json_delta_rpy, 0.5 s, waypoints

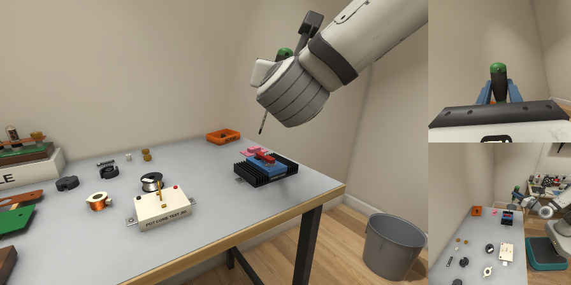R 558 -71 1094, 63 -77 10, -74 -63 -24, 33. Base. Camera 270 344 1107, 74 -57 -35, -62 -78 -3

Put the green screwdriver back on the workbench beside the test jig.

{"arm": {"position": {"x": -14.0, "y": 6.0, "z": 3.4}, "rotation": {"roll": 13.8, "pitch": -8.9, "yaw": 13.1}, "grip": 0.00}, "base": {"forward": -0.1, "left": 0.0, "turn_left": 0.0}}
